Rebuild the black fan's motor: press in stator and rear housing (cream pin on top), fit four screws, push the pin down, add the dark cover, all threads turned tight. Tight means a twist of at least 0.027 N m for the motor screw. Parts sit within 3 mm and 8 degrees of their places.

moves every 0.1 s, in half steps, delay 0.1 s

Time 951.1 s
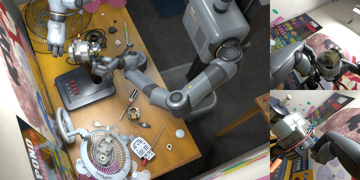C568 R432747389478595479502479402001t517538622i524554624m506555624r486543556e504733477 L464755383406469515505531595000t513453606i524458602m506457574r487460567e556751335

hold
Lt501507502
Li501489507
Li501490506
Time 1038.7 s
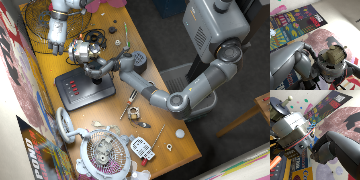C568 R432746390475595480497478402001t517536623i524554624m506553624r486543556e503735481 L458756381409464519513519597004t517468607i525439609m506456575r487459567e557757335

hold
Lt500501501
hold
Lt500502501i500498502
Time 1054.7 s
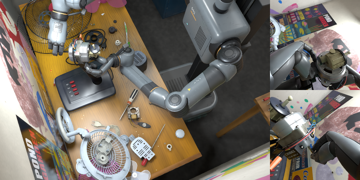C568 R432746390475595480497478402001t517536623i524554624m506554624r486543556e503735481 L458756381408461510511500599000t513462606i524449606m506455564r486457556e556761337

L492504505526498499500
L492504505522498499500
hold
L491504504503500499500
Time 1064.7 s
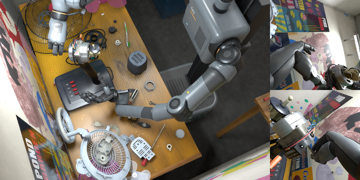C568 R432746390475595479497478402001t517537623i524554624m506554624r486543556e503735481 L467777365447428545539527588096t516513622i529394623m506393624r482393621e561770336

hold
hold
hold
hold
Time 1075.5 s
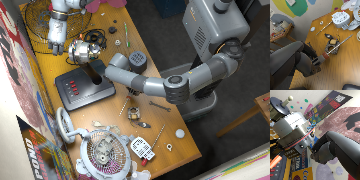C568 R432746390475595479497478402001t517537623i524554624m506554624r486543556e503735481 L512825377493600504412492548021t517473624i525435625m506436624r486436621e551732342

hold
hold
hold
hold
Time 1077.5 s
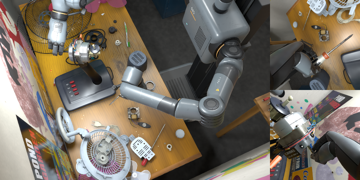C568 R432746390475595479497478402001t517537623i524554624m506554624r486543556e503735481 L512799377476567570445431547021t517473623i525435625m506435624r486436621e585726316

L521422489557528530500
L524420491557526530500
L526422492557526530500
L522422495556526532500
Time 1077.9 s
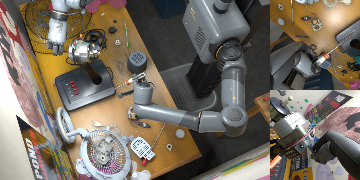C568 R432746390475595479497478402001t517537623i524554624m506554624r486543556e503735481 L517781375481528594469407521021t517473623i525435625m506435624r486436621e603729311

L516424500556528532500e533504496
L502428513553528532500e501510498
L488438521548526529500
L478458524531516519500
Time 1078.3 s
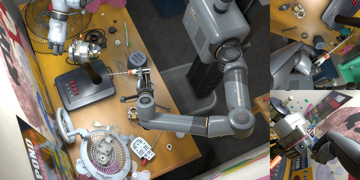C568 R432746390475595479497478402001t516537623i524554624m506554624r486543556e503735481 L518764378499487599491401487021t517473623i525435625m506435624r486436621e605732310

L477474523
R500498500 L477480523502502501500
L480484521
L487490513
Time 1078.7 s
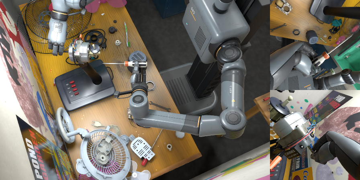C568 R432746390475595479497478402001t516537623i524554624m506554624r486543556e503735481 L514759382503482598494402482021t517473623i525435625m506435624r486436621e599733311

hold
hold
hold
hold
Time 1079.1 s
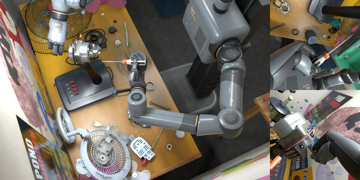C568 R432746390475595479497478402001t516537623i524554624m506554624r486543556e503735481 L513759383502482598494402482021t517473623i525435625m506435624r486436621e598733311

hold
hold
hold
hold
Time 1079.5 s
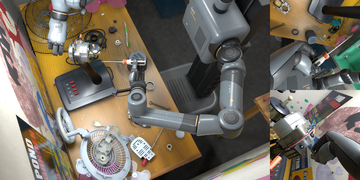C568 R432746390475595479497478402001t516537623i524554624m506554624r486543556e503735481 L513759383502482598494402482021t517473623i525435625m506435624r486436621e598733311

hold
hold
hold
hold
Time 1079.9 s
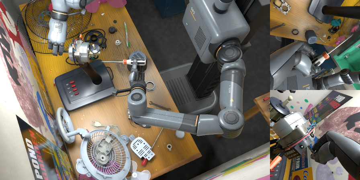C568 R432746390475595479497478402001t516537623i524554624m506554624r486543556e503735481 L513759383502482598494402482021t517473623i525435625m506435624r486436621e598733311

hold
hold
hold
hold
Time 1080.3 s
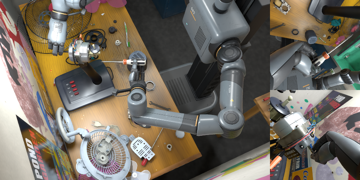C568 R432746390475595479497478402001t516537623i524554624m506554624r486543556e503735481 L513759383502482598494402482021t517473623i525435625m506435624r486436621e598733311

hold
hold
hold
hold
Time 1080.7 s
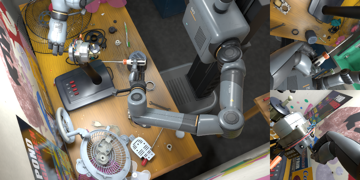C568 R432746390475595479497478402001t516537623i524554624m506554624r486543556e503735481 L513759383502482598494402482021t517473623i525435625m506435624r486436621e598733311

hold
hold
hold
hold
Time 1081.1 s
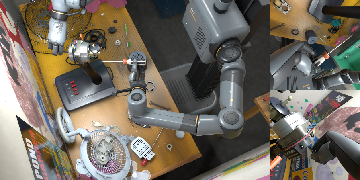C568 R432746390475595479497478402001t516537623i524554624m506554624r486543556e503735481 L513759383502482598494402482021t517473623i525435625m506435624r486436621e598733311

hold
hold
hold
hold
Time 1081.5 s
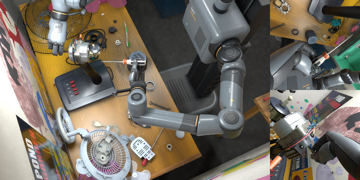C568 R432746390475595479497478402001t516537623i524554624m506554624r486543556e503735481 L513759383502482598494402482021t517473623i525435625m506435624r486436621e598733311

hold
hold
hold
Lm500510496r500508497
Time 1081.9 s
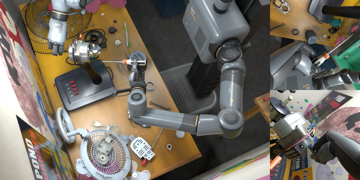C568 R432746390475595479497478402001t516537623i524554624m506554624r486543556e503735481 L513759383502482598494402482021t517473623i525435625m506435624r486436621e598733311

hold
hold
hold
L489490491
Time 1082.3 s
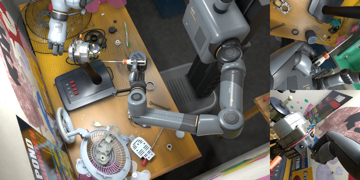C568 R432746390475595479497478402001t516537623i524554624m506554624r486543556e503735481 L513759383502482598494402482021t517473623i525435625m506435624r486436621e598733311

L477482484
L472478481
L475480483
L478484489
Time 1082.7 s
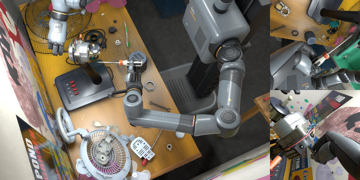C568 R432746390475595479497478402001t516537623i524554624m506554624r486543556e503735481 L508755379502482598494402482021t517473623i525435625m506435624r486436621e594733312

L480490495
L481494500
L481494500
L481494500
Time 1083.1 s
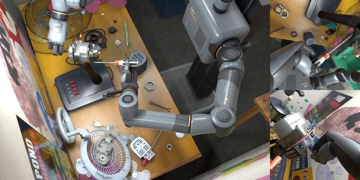C568 R432746390475595479497478402001t516537623i524554624m506554624r486543556e503735481 L503753379502482598494402482021t517473623i525435625m506435624r486436621e590734313

L484494500
L491496499
hold
hold
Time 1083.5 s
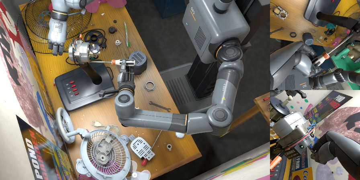C568 R432746390475595479497478402001t516537623i524554624m506554624r486543556e503735481 L501753379502482598494402482021t517473623i525435625m506435624r486436621e588734314

hold
hold
hold
hold
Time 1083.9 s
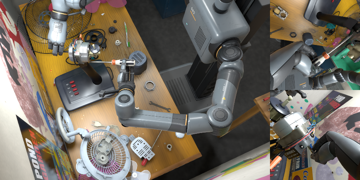C568 R432746390475595479497478402001t516537623i524554624m506554624r486543556e503735481 L501753379502482598494402482021t517473623i525435625m506435624r486436621e588734313

L495500497
L491498495500502500500
L490498497
L493500500
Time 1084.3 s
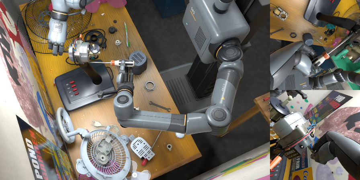C568 R432746390475595479497478402001t516537623i524554624m506554624r486543556e503735481 L500752378503482598493402482021t517473623i525435625m506435624r486436621e586735314

hold
L499500502
hold
hold
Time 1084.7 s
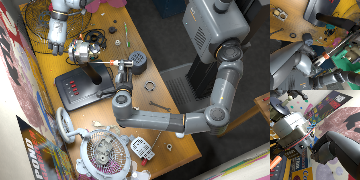C568 R432746390475595479497478402001t516537623i524554624m506554624r486543556e503735481 L499753378503482598493402482021t517473623i525435625m506435624r486436621e586735314

hold
hold
hold
Lm500509497r500507497
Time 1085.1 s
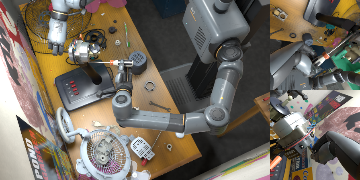C568 R432746390475595479497478402001t516537623i524554624m506554624r486543556e503735481 L499753378503482598493402482021t517473623i525435625m506435624r486436621e586735314

hold
L500498500
L498496499r500506498
L497496501
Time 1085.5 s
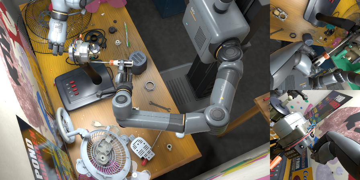C568 R432746390475595479497478402001t516537623i524554624m506554624r486543556e503735481 L499752378503482598493402482021t517473623i525435625m506435624r486436620e585735314

hold
hold
hold
hold
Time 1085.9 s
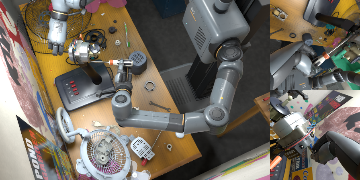C568 R432746390475595479497478402001t516537623i524554624m506554624r486543556e503735481 L499752378503482598493402482021t517473623i525435625m506435624r486436620e585735314

hold
L497500501
L496500500
hold
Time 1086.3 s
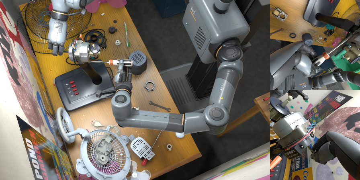C568 R432746390475595479497478402001t516537623i524554624m506554624r486543556e503735481 L498752378503482598493402482021t516473623i525435625m506435624r486436621e585735315

L497500501
hold
hold
hold
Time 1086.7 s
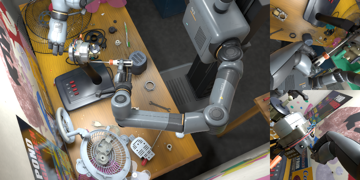C568 R432746390475595479497478402001t516537623i524554624m506554624r486543556e503735481 L498752378503482598493402483021t516473623i525435625m506435625r486436621e585735315

hold
hold
hold
hold
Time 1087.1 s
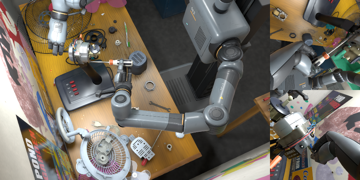C568 R432746390475595479497478402001t516537623i524554624m506554624r486543556e503735481 L498752378503482598493402483021t516473623i525435625m506435625r486436621e585735315

hold
Rt504530486i500490496
hold
hold
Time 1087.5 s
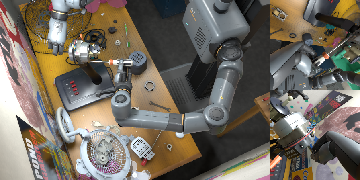C568 R432746390475595479497478402001t517537623i524554624m506554624r486543556e503735481 L498752378503482598493402483021t516473623i525435625m506435625r486436621e585735315

hold
hold
hold
hold
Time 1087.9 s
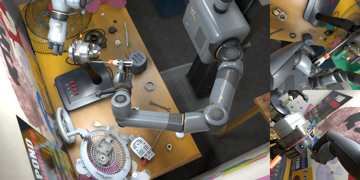C568 R432746390475595479497478402001t517537623i524554624m506554624r486543556e503735481 L498752378503482598493402483021t516473623i525435625m506435625r486436621e585735315

hold
hold
hold
hold
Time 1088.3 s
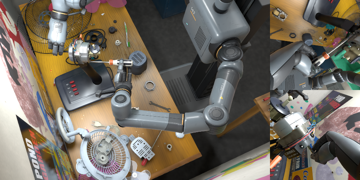C568 R432746390475595479497478402001t517537623i524554624m506554624r486543556e503735481 L498752378503482598493402483021t516473623i525435625m506435625r486436621e585735315

hold
hold
hold
hold
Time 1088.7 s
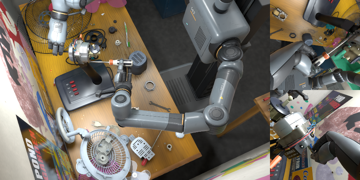C568 R432746390475595479497478402001t517537623i524554624m506554624r486543556e503735481 L498752378503482598493402483021t516473623i525435625m506435625r486436621e585735315

Lm500510497r499506498
hold
hold
hold
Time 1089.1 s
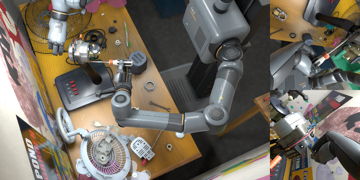C568 R432746390475595479497478402001t517537623i524554624m506554624r486543556e503735481 L498752378503482598493402483021t516473623i525435625m506435625r486435621e585735315

hold
hold
hold
hold
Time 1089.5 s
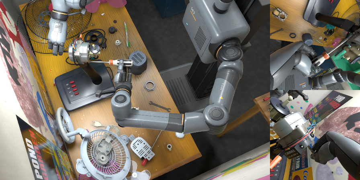C568 R432746390475595479497478402001t517537623i524554624m506554624r486543556e503735481 L498752378503482598493402483021t516473623i525435625m506435625r486435621e585735315

hold
hold
hold
hold
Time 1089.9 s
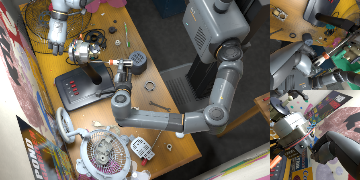C568 R432746390475595479497478402001t517537623i524554624m506554624r486543556e503735481 L498752378503482598493402483021t516473623i525435625m506435625r486435621e585735315

hold
hold
hold
hold
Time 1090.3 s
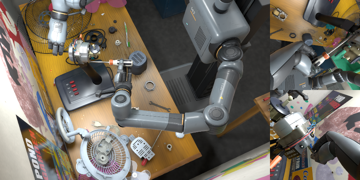C568 R432746390475595479497478402001t517537623i524554624m506554624r486543556e503735481 L498752378503482598493402483021t516473623i525435625m506435625r486435621e585735315

Lt507458479r499506498
hold
hold
hold
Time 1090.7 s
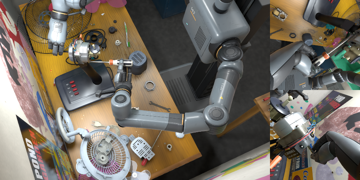C568 R432746390475595479497478402001t517537623i524554624m506554624r486543556e503735481 L498752378503482598493402483021t516473623i525435625m506435625r486435621e585735315

hold
hold
Lr499505498
hold
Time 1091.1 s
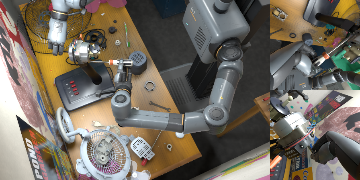C568 R432746390475595479497478402001t517537623i524554624m506554624r486543556e503735481 L498752378503482598493402483021t516473623i525435625m506435625r486435621e585735315

hold
hold
Lr499505498
Lr499505498
